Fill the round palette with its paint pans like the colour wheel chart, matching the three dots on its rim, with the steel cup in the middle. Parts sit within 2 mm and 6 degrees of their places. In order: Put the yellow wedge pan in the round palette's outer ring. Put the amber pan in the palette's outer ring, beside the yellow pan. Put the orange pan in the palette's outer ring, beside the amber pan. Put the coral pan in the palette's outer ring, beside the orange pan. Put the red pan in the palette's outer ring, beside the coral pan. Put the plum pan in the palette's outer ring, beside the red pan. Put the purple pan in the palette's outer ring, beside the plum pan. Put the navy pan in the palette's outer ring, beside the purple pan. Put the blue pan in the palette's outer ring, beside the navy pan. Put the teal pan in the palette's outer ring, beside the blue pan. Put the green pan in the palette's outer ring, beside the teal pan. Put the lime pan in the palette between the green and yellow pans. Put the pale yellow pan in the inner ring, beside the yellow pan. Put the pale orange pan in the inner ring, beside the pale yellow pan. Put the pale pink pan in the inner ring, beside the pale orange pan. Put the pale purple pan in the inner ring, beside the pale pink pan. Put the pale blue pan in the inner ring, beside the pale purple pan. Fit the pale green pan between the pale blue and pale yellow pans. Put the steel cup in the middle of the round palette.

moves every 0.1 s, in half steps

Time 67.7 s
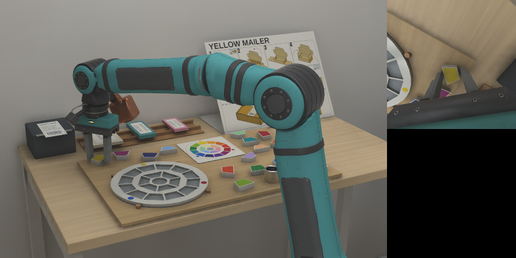C521 R436658612500600500408500539043

R503496499500498500460
R503496499500500500462
hold
hold
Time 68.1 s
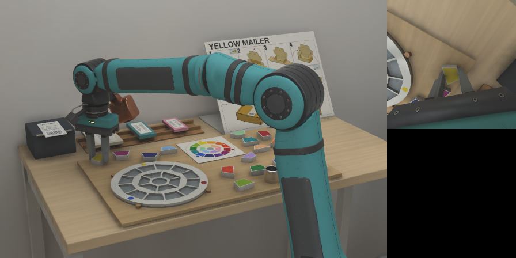C521 R436658612500600500408500539030

hold
R503484499
R503470497500496500500
R511458494500478500500
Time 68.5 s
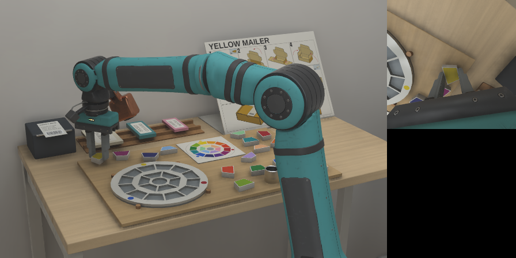C521 R436656612500600500408500538030

R523454488500456500500
R538460484500428500500
R549466478500408500500
R559474476500388500500
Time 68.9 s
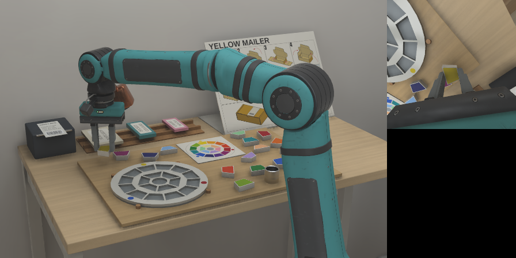C521 R442650610500600500400500501030

R563480471500376500500
R568484471500370500500
R568490469500368500500
R568492471500366500500
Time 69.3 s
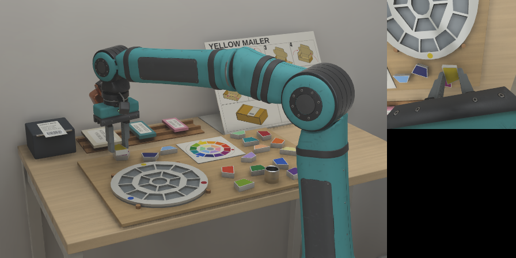C521 R452648606500600500424500435030

R568496471500366500500
R568500471499366502500
R568504471499368502500
R564508474500376500500
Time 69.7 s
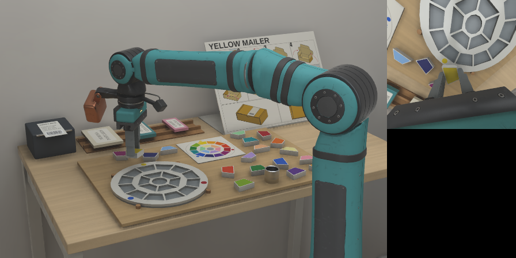C521 R462649601500600500487500401030

R556508477500390500500
R546510481500412500500
R535512485498434499500
R523512488500456500500
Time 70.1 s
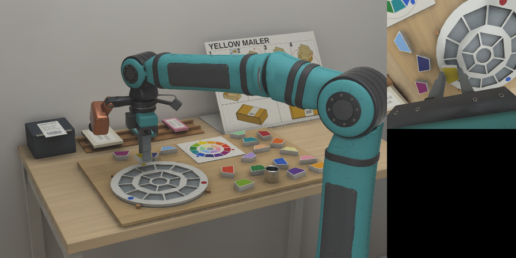C521 R469651598500600500534500406030

R514512493500474500500
R509508495500486500500
hold
hold
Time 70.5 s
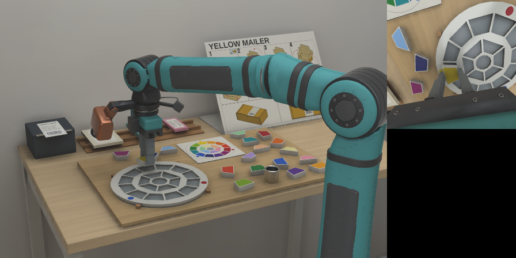C521 R470652598500600500543500410030

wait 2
R501506498
R501514498
R501520498
R503520499
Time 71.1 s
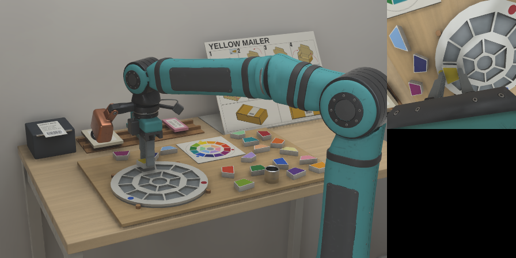C521 R470654598500600500543500409030

R503516499
R503512499
hold
hold
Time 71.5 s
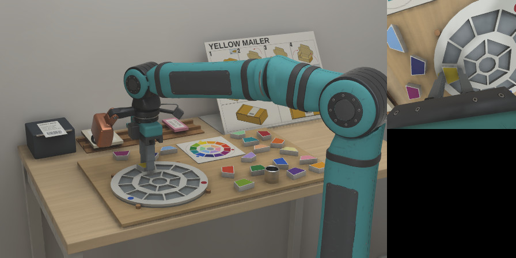C521 R470657598500600500542500409030

hold
hold
R501498498500498500513
hold
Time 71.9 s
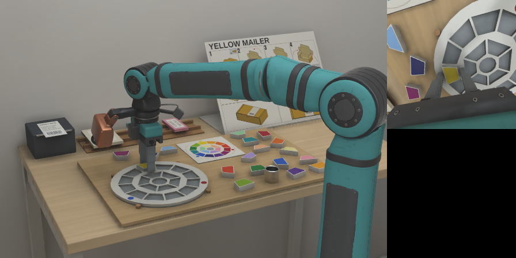C521 R470657598500600500543500410043

hold
hold
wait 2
R503484499
R507470499
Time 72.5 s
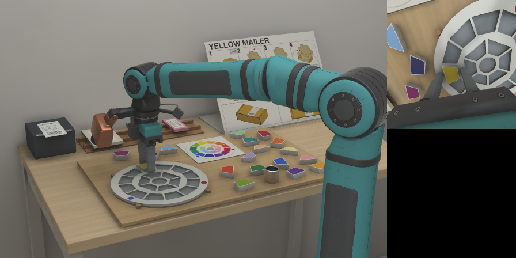C521 R470657598500600500543500410043

R529464500
R557464499
R592472500
R621478499500498500500
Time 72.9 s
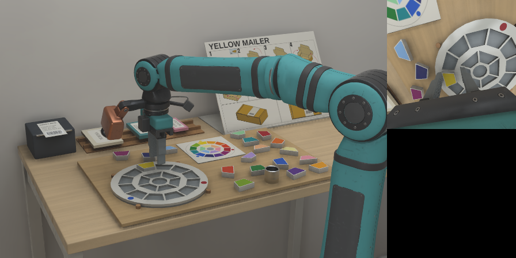C521 R479651598500600500543500410043

R644484501
R659488501501496498500
R668490501
R670492502503496499500
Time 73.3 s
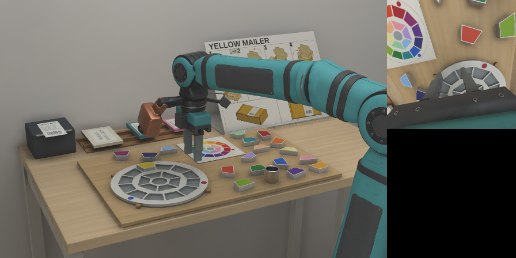C521 R504650599500600500545500411043

R673494500
R673496500501496498500
R673498500
R670500502501496498500
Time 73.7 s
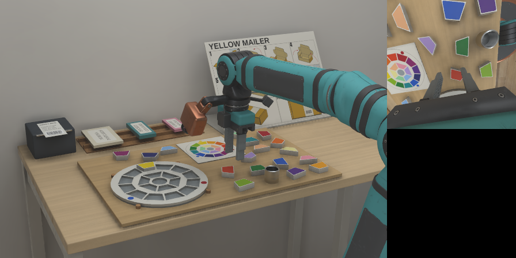C521 R531649599499600500547500412043

R668502503
R664502501501496498500
R659504501
R655506501
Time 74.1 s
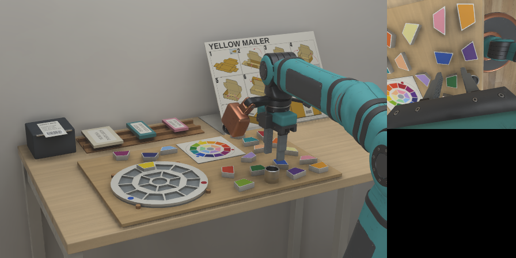C521 R556650599499600500548501413043

R646508502499498497500
R637510502
R617512502500498496500
R594512500502498496500
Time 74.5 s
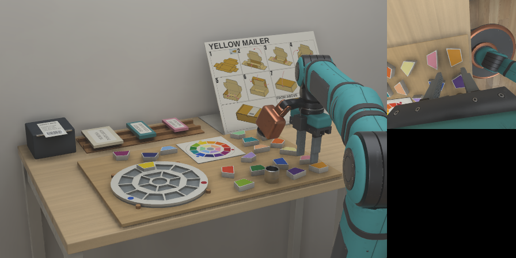C521 R577652600499600500549500413043

R566512499
R542512499
R524508500
hold
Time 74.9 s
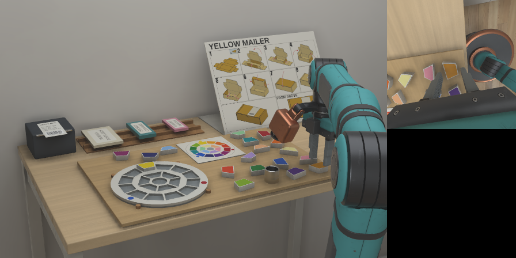C521 R584654599500600500550500413043

hold
hold
R500500500
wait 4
R498500499
hold
hold
hold
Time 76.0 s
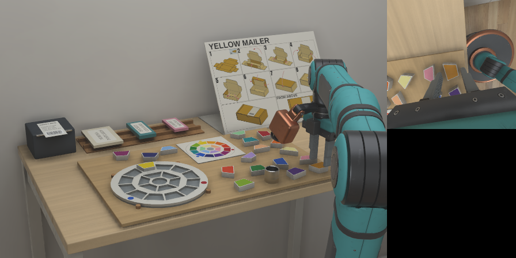C521 R584654600500600500550500413043

R500506500
R500514500
R500520500
R501522498
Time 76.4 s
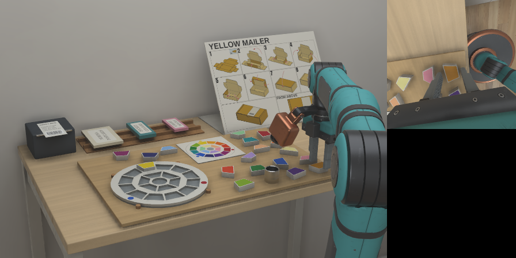C521 R584657600500600500550500413043

hold
R501508498
hold
R501500498500500500460
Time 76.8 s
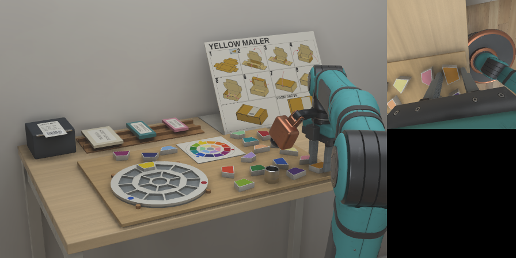C521 R584658600500600500550500413043

R501498498500500500460
R501498498500500500466
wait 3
R498484499
R496472498
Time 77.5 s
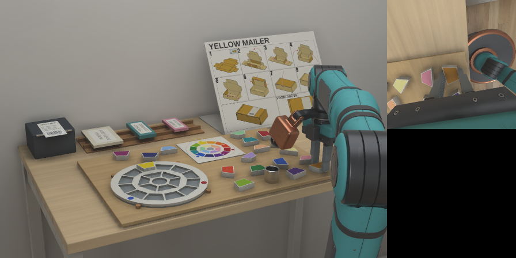C521 R584658600500600500550500413030

R475460498500504500500
R448458499500508500500
R411462498500514500500
R381470497499520502500
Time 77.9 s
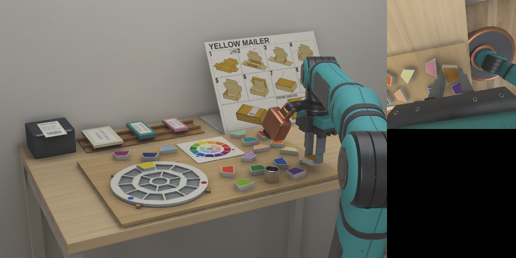C521 R578652600501600500547500412030

R361476497499522502500
R350482497499524502500
R343488498501526503500
R339490498501526503500
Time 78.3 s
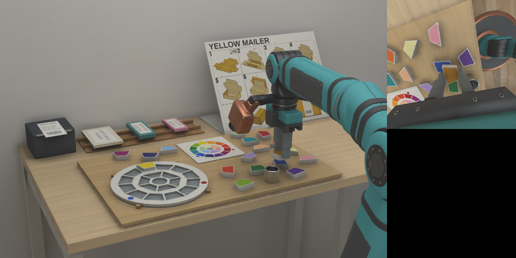C521 R555649600501600500535499406030

R332492497501528503500
R328494498499528502500
R324498496499530502500
R322500497501530503500
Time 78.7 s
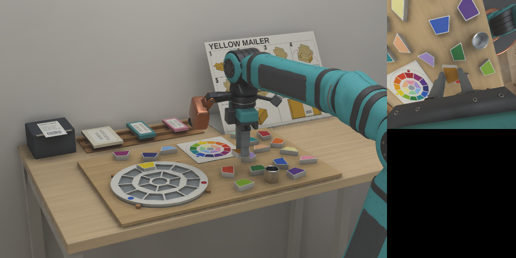C521 R529648600501600500520500402030

R323502495501530503500
R323504495501528503500
R331508495499528502500
R346512497499524502500
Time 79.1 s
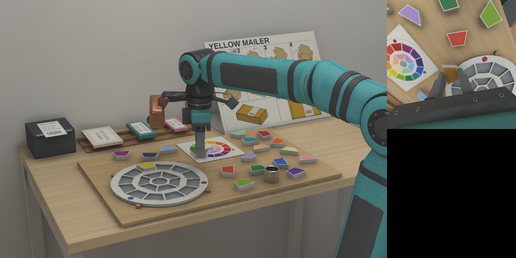C521 R502649600501600500504500400030

R375512497499522502500
R402514498501516503500
R434514497501512503500
R460512497
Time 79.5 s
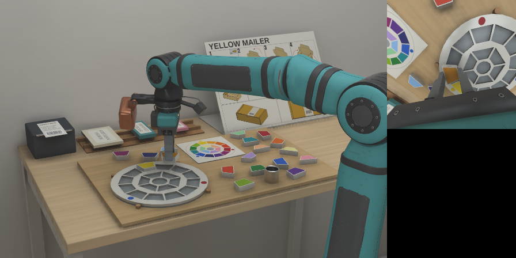C521 R484651600501600500494500400030

R479508497
hold
R498500499
hold
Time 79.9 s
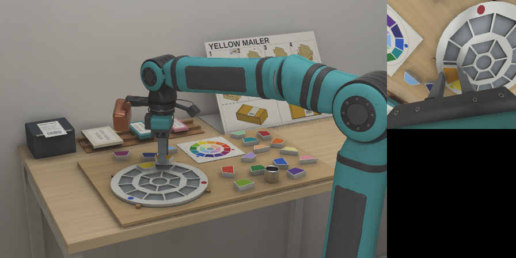C521 R481653600500600500492500400030

hold
hold
hold
R503496497
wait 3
R503498499
R503506499
R503514499
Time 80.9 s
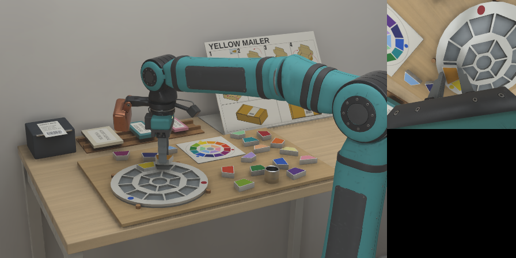C521 R481653600500600500492500400030

R503520499
R503520499
R503516497
R503512497
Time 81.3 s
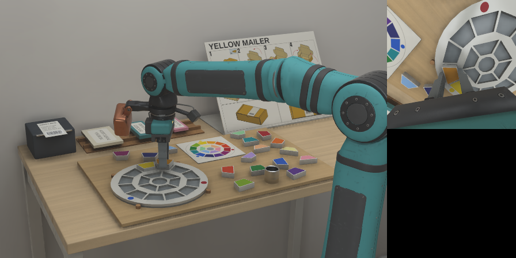C521 R481656600500600500492500400030

R502508496
hold
R503500499
hold
hold
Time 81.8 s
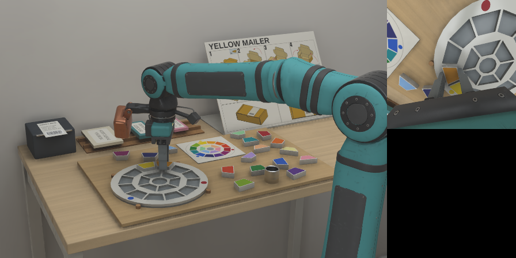C521 R481657600500600500492500400030

R503498499500500500513
hold
hold
hold
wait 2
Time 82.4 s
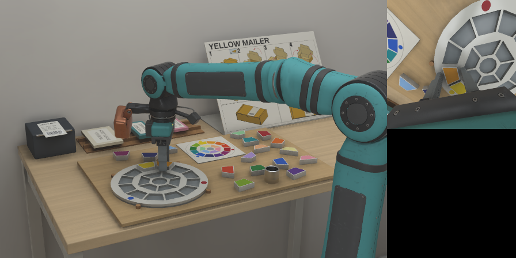C521 R481657600500600500492500400043

R501484498
R504472500
R523464508500492500500
R546464520500482500500
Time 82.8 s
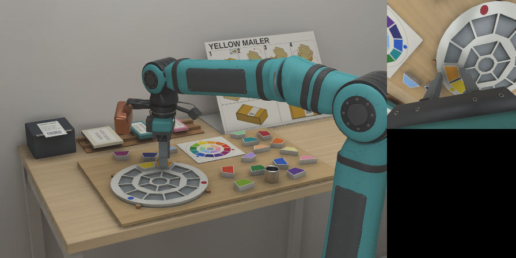C521 R482654601500600500494500400043

R576470536500468500500
R599476548500458500500
R618484559500450500500
R628488566500444500500
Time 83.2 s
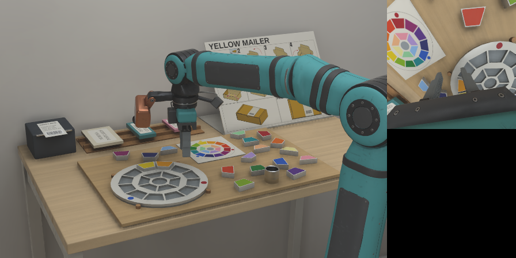C521 R497650608500600500517500401043

R636490569500442500500
R639492571501440498500
R641496572501440498500
R641498572501440498500
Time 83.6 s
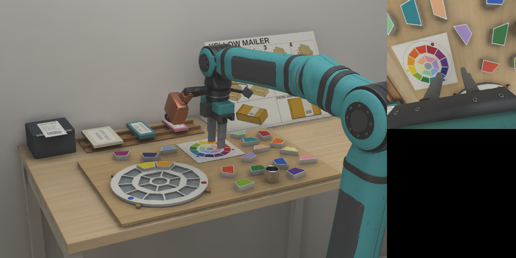C521 R519649620499600500548500412043

R639500571501440498500
R639502571501440498500
R639504571501440498500
R639508571501440498500
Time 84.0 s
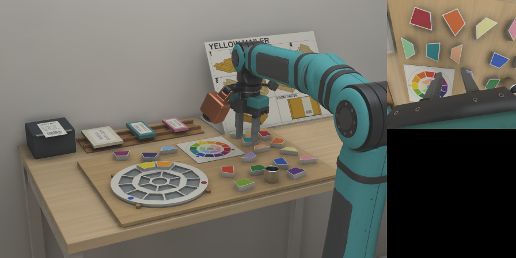C521 R541650631499600499574500432043

R629510564501446498500
R614512558501452498500
R590512544501462498500
R568514535501470498500
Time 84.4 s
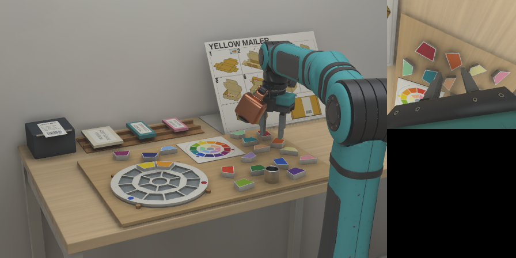C521 R558652640499600499589501454043

R545514522501480498500
R527512512
hold
hold
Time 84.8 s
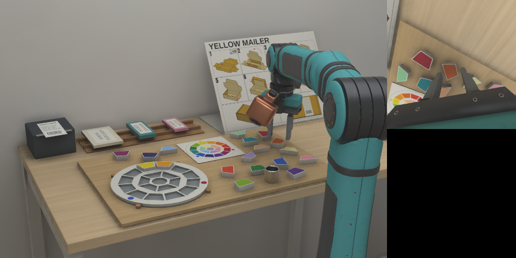C521 R563654642499600500591500460043

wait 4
R498498499
R496498498
hold
R499498497
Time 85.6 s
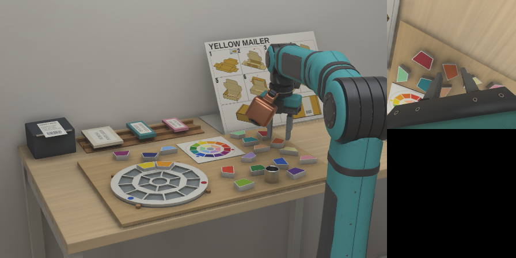C521 R562654642500600500591500459043

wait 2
R501506498
R500514500
R500520500
R499522497
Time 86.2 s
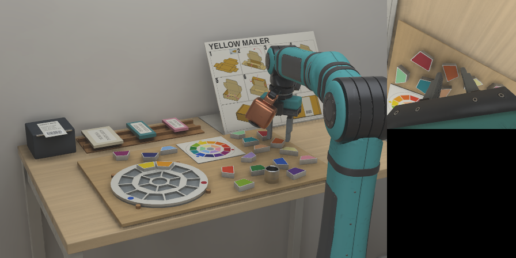C521 R562656642500600500591500459043

R499516497
hold
hold
R501498498500500500460
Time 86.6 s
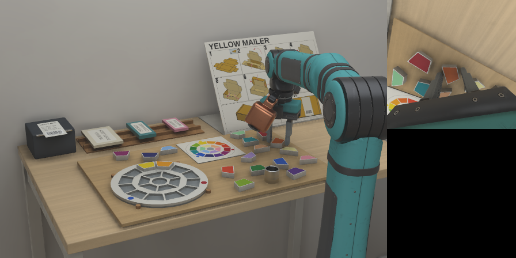C521 R562658642500600500591500459043

R501498498500500500460
R501498498500500500460
hold
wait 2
R501484498
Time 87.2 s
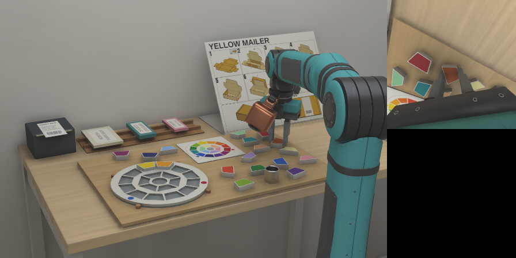C521 R562658642500600499591500459030

R497470497
R482458486503512499500
R460456471503528499500
R430460451500550500500
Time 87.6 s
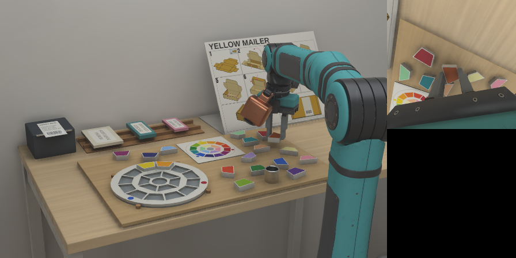C521 R559652640500600500588500452030

R404468435500568500500
R383476424499582502500
R370482413499592502500
R364486407501596503500
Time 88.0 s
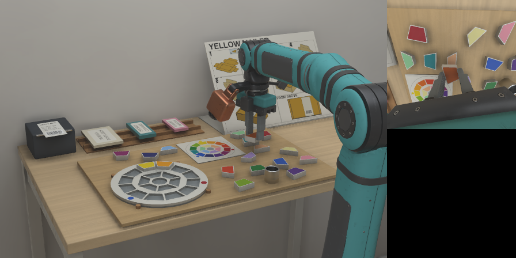C521 R541649629501600500559500419030

R361490405501598503500
R361494405501600503500
R361498405499600502500
R361502405499600502500
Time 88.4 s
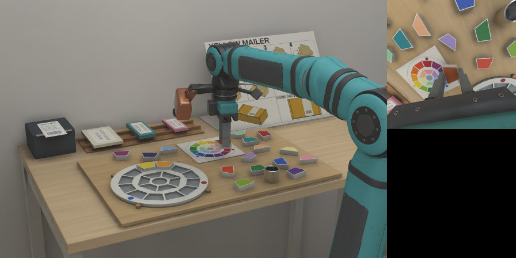C521 R519648614501600500508500400030

R362504406499598502500
R373508412499592502500
R386512423499582502500
R410514438499564502500
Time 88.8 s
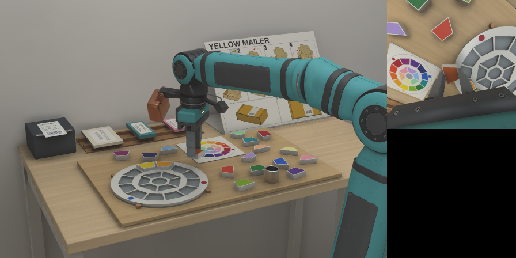C521 R499649601501600500460501408030

R432516452499548502500
R457514470501532503500
R475512482
R489508491499510502500
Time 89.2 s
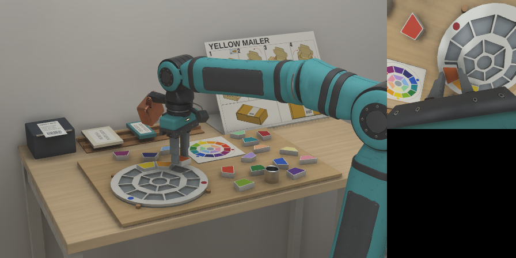C521 R491652597500600500444500417030

hold
R499500497500502500500
hold
hold
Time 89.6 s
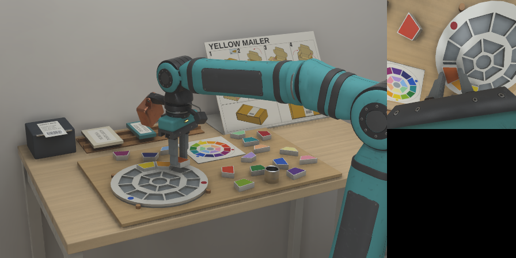C521 R491652596500600500443500418030

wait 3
R503498497
hold
hold
R503506499
R503514499
